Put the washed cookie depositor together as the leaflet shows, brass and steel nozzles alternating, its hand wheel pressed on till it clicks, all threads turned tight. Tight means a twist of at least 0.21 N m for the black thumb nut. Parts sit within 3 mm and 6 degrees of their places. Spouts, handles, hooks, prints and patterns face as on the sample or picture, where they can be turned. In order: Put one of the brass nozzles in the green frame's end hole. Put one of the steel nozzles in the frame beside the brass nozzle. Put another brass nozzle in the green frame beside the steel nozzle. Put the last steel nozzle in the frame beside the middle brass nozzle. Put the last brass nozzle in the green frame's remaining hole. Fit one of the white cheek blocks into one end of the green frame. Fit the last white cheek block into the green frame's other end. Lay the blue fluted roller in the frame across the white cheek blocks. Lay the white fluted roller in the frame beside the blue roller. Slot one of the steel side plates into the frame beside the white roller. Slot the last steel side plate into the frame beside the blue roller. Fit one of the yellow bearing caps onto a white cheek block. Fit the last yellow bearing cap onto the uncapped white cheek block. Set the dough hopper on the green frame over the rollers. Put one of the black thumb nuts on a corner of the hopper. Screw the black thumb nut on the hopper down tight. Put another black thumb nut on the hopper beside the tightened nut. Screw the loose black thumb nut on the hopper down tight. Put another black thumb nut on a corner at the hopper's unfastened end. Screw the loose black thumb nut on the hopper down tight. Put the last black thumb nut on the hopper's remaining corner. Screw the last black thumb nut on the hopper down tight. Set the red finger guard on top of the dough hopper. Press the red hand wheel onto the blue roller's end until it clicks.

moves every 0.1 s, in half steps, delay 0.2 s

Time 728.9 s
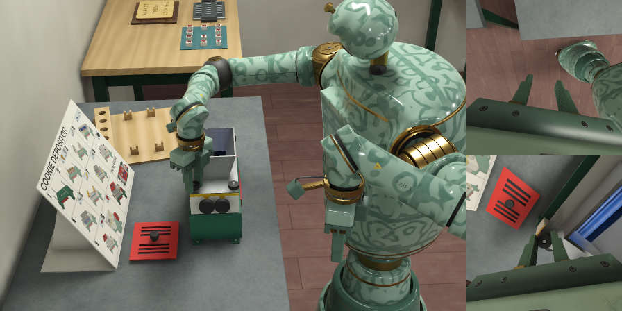C534 R468743574498600500562501578026e484698645 L543702471500600500525500597043e605667439

R501502502500610500500
R501502502498608501500
R499502503498600501500
R499502503500564500500
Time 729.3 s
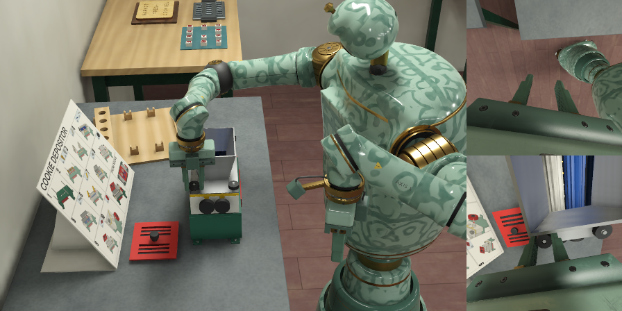C534 R468743575499600501600501499026e484701645 L543702471500600500525500597043e605667439

R499502503500524500500
hold
hold
R499502503500456500510
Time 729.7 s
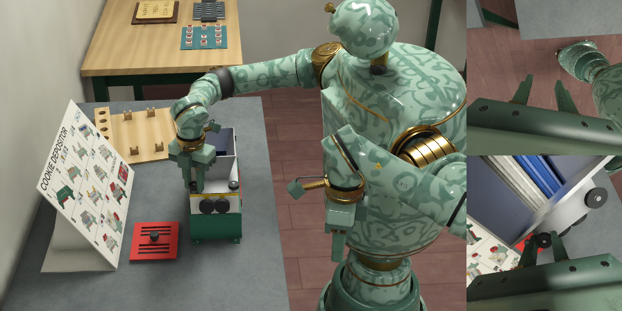C534 R469743574499600501588501453026e485704644 L543702471500600500525500597043e605667439

R499502503500412500500
R500500500500396500500
R502498499500396500500
R503498501500396500500
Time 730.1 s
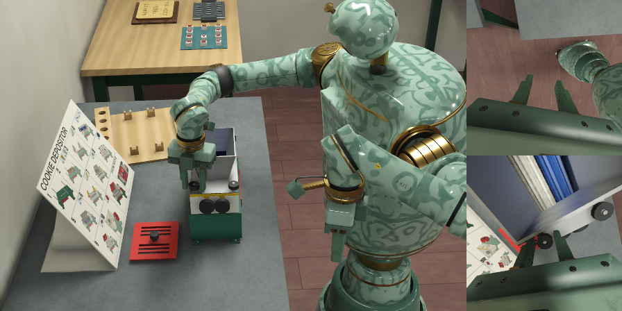C534 R468743575499600501596501473036e484702645 L543702471500600500525500597043e605667439

R501498502500396500500
R500498500500396500500
R500498500500396500500
R500498500500396500500
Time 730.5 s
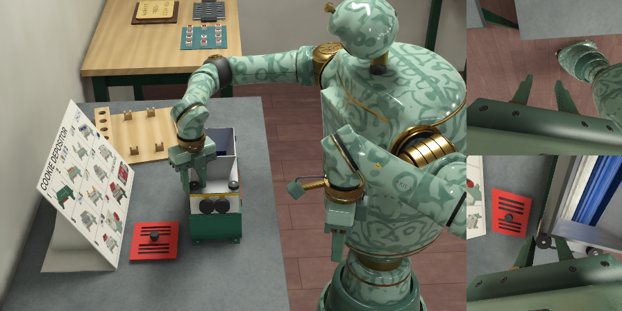C534 R469743575499600501582501558036e484696646 L543702471500600500525500597043e605667439

R500498500500394500500
R500498500500394500500
R502498499500396500500
R503500501500396500500
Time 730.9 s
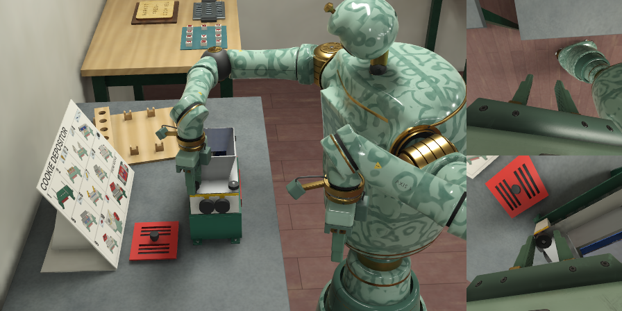C534 R468743575499600501516500599036e483690646 L543702471500600500525500597043e605667439

R501500502500394500500
R500498500500394500500
R500498500500396500500
R502500499500396500500
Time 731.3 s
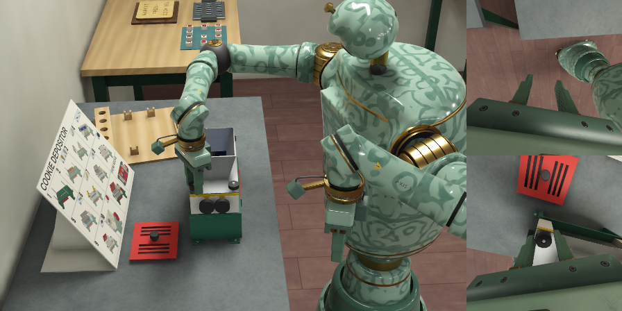C534 R468743575499600501441499581036e483685646 L543702471500600500525500597043e605667439

R502498499500394500500
R501498502500394500500
R501498502500396500500
R500500500500396500500
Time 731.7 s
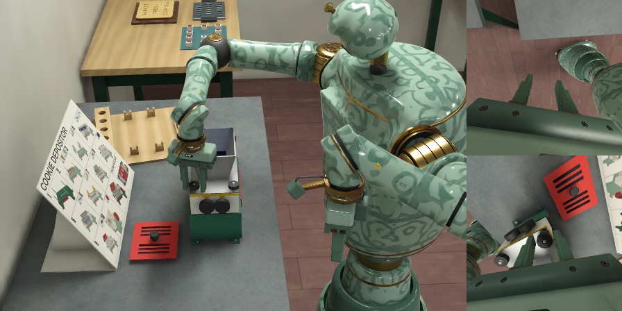C534 R468743575498600501401498515036e483680646 L543702471500600500525500597043e605667439

R500500500500394500500
R500498500500394500500
R503498501500396500500
R503498501502396499500
